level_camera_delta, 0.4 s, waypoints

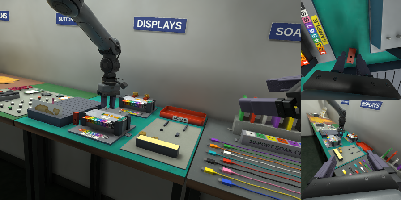R 241 66 390, -45 26 85, 76 -38 52, 94. L -172 291 861, 0 100 -1, -68 -1 -73, 34. Base. Camera 316, 3 25 97, 99 -10 0

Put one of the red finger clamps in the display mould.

R500500500 L499511500500500500500 B500500500
